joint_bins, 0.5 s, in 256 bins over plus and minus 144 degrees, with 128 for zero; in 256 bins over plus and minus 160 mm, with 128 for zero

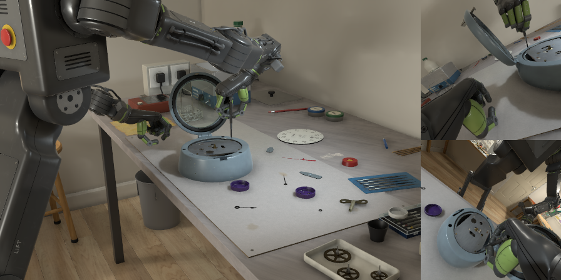R joints 65 14 -62 37 92 -109 -129, 503 -144 123, -5 9 -99, -87 49 8, 0, tips 18 36 107, 19 54 108, 7 45 62, -10 43 55, -22 42 50. L joints 44 43 -92 103 -17 -37 97, 450 78 26, 22 -29 -93, -91 29 -31, 3, tips 17 -34 107, 18 -60 107, 6 -43 74, -10 -40 66, -21 -39 59. Torso joints 471. Base. Camera -620 -997 554, 73 60 -33, 62 -78 -4

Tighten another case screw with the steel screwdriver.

128 128 127 128 127 127 126 0 128 128 128 128 128 128 128 128 128 128 128 128 128 128 128 128 128 128 128 128 128 128 8 128 128 128 128 128 128 128 128 128 128 128 128 128 128 128 128 128 128 128
